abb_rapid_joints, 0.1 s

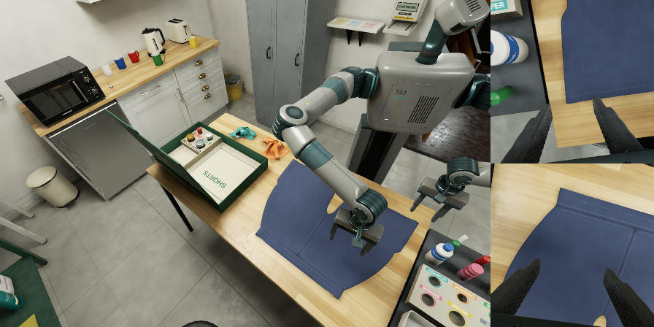R joints 100 29 -109 89 -81 76 -107, 663 -165 155, -1 0 -100, -27 -96 0, 96. L joints 89 33 -103 131 -99 80 -103, 429 115 104, -1 0 -100, -38 -92 0, 62. Torso joints 743. Base. Camera 1066 -314 978, -61 -29 -74, -32 94 -11
T_ROB_R: MoveAbsJ [99.5,29.3,-108.9,88.8,-80.8,76.4,-107.3], vmax, fine, tool0;
T_ROB_R: g_MoveTo 96.0;
T_ROB_L: MoveAbsJ [89.5,33.1,-103.3,131.3,-99.3,80.2,-103.4], vmax, fine, tool0;
T_ROB_L: g_MoveTo 62.0;
Set_torso [743.1];
Set_base [0.0,0.0,0.0];

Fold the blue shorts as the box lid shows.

T_ROB_R: MoveAbsJ [95.6,24.9,-108.9,76.9,-81.6,75.1,-110.7], vmax, fine, tool0;
T_ROB_R: g_MoveTo 92.0;
T_ROB_L: MoveAbsJ [87.9,33.4,-104.3,131.7,-102.2,79.7,-102.8], vmax, fine, tool0;
T_ROB_L: g_MoveTo 53.0;
